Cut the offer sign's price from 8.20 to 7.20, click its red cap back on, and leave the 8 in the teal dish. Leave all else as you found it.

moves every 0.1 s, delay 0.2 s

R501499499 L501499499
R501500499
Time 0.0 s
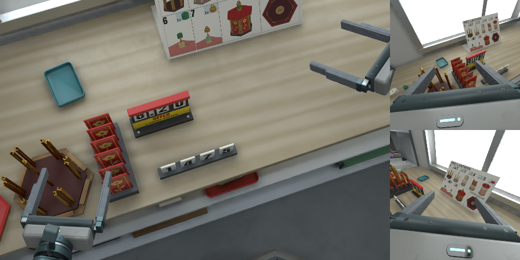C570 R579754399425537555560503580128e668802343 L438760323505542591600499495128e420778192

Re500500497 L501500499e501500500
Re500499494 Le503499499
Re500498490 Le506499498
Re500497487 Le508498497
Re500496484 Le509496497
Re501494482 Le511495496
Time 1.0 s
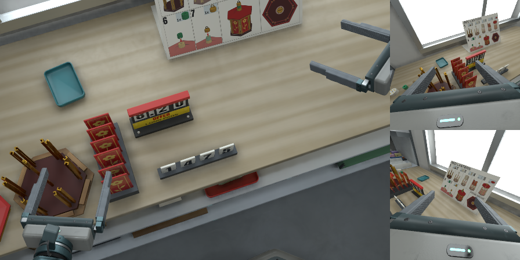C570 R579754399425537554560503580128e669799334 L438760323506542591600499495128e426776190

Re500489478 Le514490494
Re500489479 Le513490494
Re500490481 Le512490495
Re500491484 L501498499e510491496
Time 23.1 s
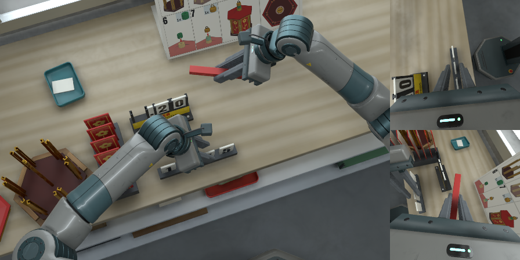C570 R516784393443582506510500599018e620773357 L510810349540590514533500406030e429749274

hold
hold
L501499499500500501470
hold
hold
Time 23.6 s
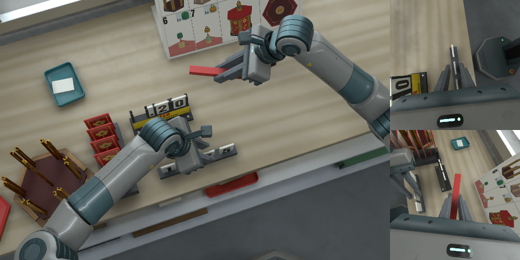C570 R516784393443582506510500599018e620773357 L510811349540590514533500406030e429750274

hold
hold
hold
L501488499
L501475499
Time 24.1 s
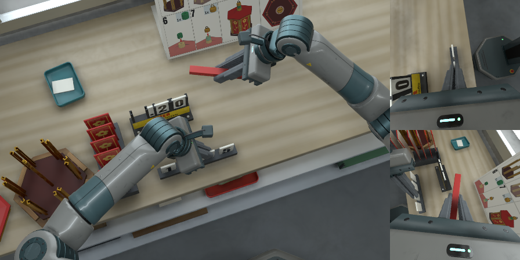C570 R516784393443582506510500599018e620773357 L510811349540591514533500406004e429750275

L501456500
L498445501
L487443507
L473449515
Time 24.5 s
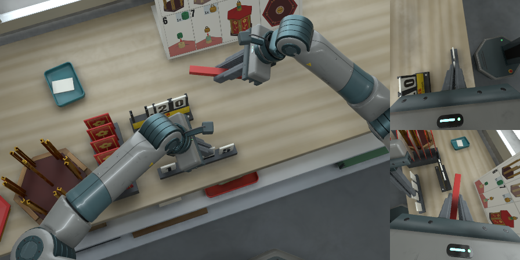C570 R516784393443582506510500599018e620773357 L510800349539591514533501406004e428745276

L458459523
L448468528500501499500
L443474531
L441477532
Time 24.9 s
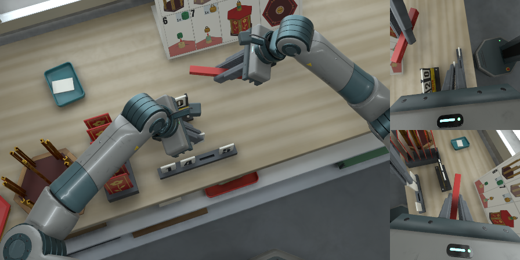C570 R516784393443582506510500599018e620773357 L499786356540591514533500406004e425736276

L441477533
L442478533
L446482530
L453488526
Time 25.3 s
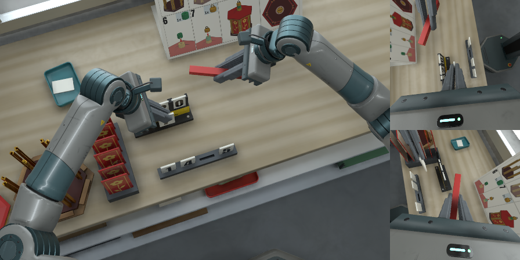C570 R516784393443582506510500599018e620773357 L480779366541590513532500405004e424731277

L467501518
L481511510
L492513504
hold
